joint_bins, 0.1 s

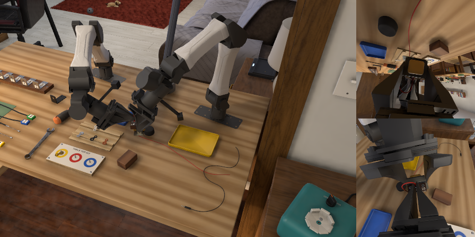R joints 33 40 74 53 36 97, 370 96 131, -33 75 -57, 87 48 13, 5. L joints 26 -8 124 27 72 -33, 359 124 97, 39 -53 -76, 87 47 12, 51. Camera 1044 658 859, -67 -37 -65, -50 87 2

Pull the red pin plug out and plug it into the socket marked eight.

128 128 128 128 128 128 70 128 128 128 128 128 128 139
